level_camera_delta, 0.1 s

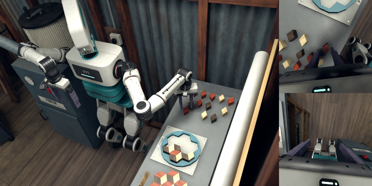R -535 898 864, 0 100 0, -88 0 47, 128. L 94 1139 948, 0 100 0, -100 0 -2, 46. Base. Camera 2073, -12 71 69, 99 16 0

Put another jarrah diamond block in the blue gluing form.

L500507500
